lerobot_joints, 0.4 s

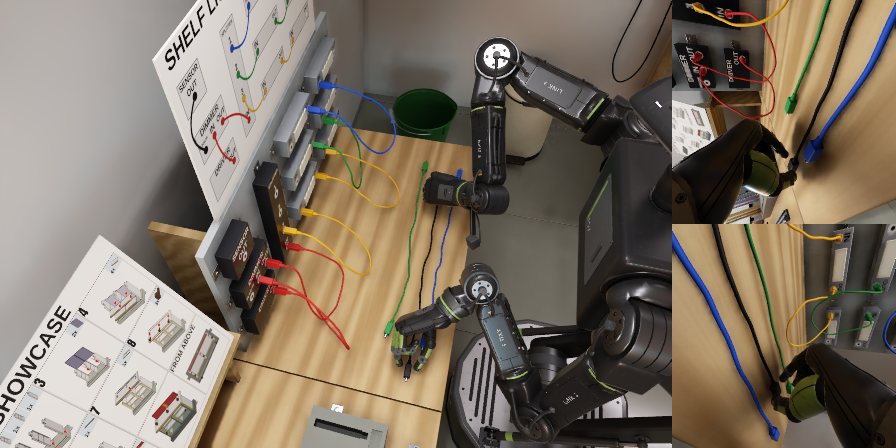R joints 103 24 -129 129 47 -103 90, 403 -215 20, 4 -70 -71, 100 7 -1, 10, tips 15 29 124, 15 65 125, 6 44 74, -10 41 66, -22 39 59. L joints 11 10 -30 131 -42 -112 -9, 388 243 22, -1 70 -71, -100 -1 1, 10, tips 15 -29 125, 15 -64 126, 6 -43 75, -10 -40 66, -22 -39 60. Torso joints 347. Base. Camera 365 675 1066, 20 -56 -80, -96 -28 -5
{"right_j1.pos": 102.9, "right_j2.pos": 24.0, "right_j3.pos": -129.4, "right_j4.pos": 128.6, "right_j5.pos": 47.4, "right_j6.pos": -103.3, "right_j7.pos": 90.3, "right_grip.pos": 11, "right_thumb_x.pos": 14.5, "right_thumb_y.pos": 28.8, "right_thumb_z.pos": 124.4, "right_index_x.pos": 15.3, "right_index_y.pos": 64.5, "right_index_z.pos": 125.3, "right_middle_x.pos": 6.4, "right_middle_y.pos": 43.7, "right_middle_z.pos": 74.1, "right_ring_x.pos": -9.8, "right_ring_y.pos": 40.6, "right_ring_z.pos": 65.7, "right_little_x.pos": -21.6, "right_little_y.pos": 39.1, "right_little_z.pos": 59.4, "left_j1.pos": 11.4, "left_j2.pos": 9.5, "left_j3.pos": -30.4, "left_j4.pos": 131.3, "left_j5.pos": -42.0, "left_j6.pos": -111.8, "left_j7.pos": -9.4, "left_grip.pos": 10, "left_thumb_x.pos": 14.6, "left_thumb_y.pos": -29.3, "left_thumb_z.pos": 124.6, "left_index_x.pos": 15.0, "left_index_y.pos": -64.4, "left_index_z.pos": 125.6, "left_middle_x.pos": 6.4, "left_middle_y.pos": -43.4, "left_middle_z.pos": 74.6, "left_ring_x.pos": -9.8, "left_ring_y.pos": -40.2, "left_ring_z.pos": 66.1, "left_little_x.pos": -21.6, "left_little_y.pos": -39.1, "left_little_z.pos": 59.9, "t1.pos": 346.6, "forward.pos": 0.0, "left.pos": 0.0, "turn_left.pos": 0.0}

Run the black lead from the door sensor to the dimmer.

{"right_j1.pos": 101.5, "right_j2.pos": 23.7, "right_j3.pos": -130.1, "right_j4.pos": 128.0, "right_j5.pos": 46.1, "right_j6.pos": -103.2, "right_j7.pos": 90.9, "right_grip.pos": 11, "right_thumb_x.pos": 14.7, "right_thumb_y.pos": 28.8, "right_thumb_z.pos": 124.3, "right_index_x.pos": 15.2, "right_index_y.pos": 64.9, "right_index_z.pos": 125.3, "right_middle_x.pos": 6.3, "right_middle_y.pos": 43.3, "right_middle_z.pos": 73.8, "right_ring_x.pos": -9.9, "right_ring_y.pos": 40.6, "right_ring_z.pos": 65.8, "right_little_x.pos": -21.4, "right_little_y.pos": 39.1, "right_little_z.pos": 59.5, "left_j1.pos": 10.2, "left_j2.pos": 9.9, "left_j3.pos": -30.4, "left_j4.pos": 130.5, "left_j5.pos": -41.9, "left_j6.pos": -110.3, "left_j7.pos": -8.0, "left_grip.pos": 10, "left_thumb_x.pos": 14.7, "left_thumb_y.pos": -29.1, "left_thumb_z.pos": 124.7, "left_index_x.pos": 14.7, "left_index_y.pos": -64.9, "left_index_z.pos": 125.6, "left_middle_x.pos": 6.3, "left_middle_y.pos": -43.2, "left_middle_z.pos": 74.6, "left_ring_x.pos": -9.8, "left_ring_y.pos": -40.2, "left_ring_z.pos": 66.2, "left_little_x.pos": -21.4, "left_little_y.pos": -39.1, "left_little_z.pos": 60.0, "t1.pos": 346.6, "forward.pos": 0.0, "left.pos": 0.0, "turn_left.pos": 0.0}
